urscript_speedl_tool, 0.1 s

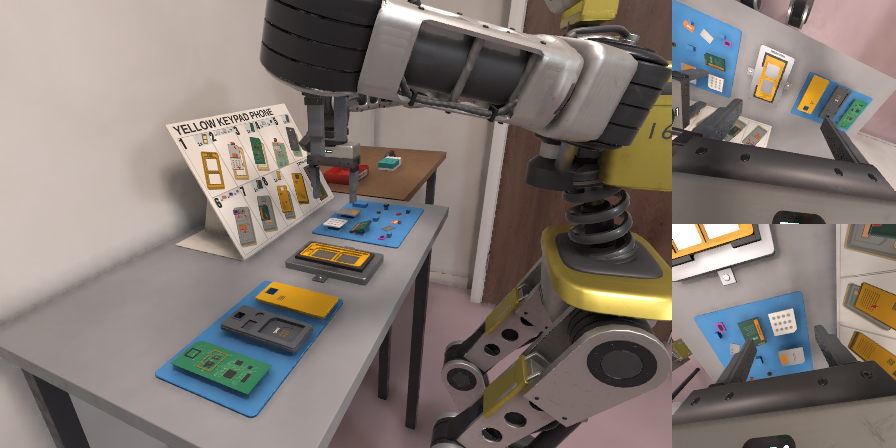R -10 280 832, 0 100 0, -91 0 42, 82. L -12 114 614, 0 100 0, -29 0 -96, 110. Base. Camera 362, -1 39 92, 100 2 0

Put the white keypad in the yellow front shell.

speedl(in_tool([0.000, -0.004, 0.112, -0.02, 0.04, 0.02]), a=5) # right
rq_move(97) # right
speedl(in_tool([-0.068, 0.166, 0.121, 0.00, -0.01, -1.61]), a=5) # left
rq_move(19) # left
set_base([0.000, 0.000, 0.00])
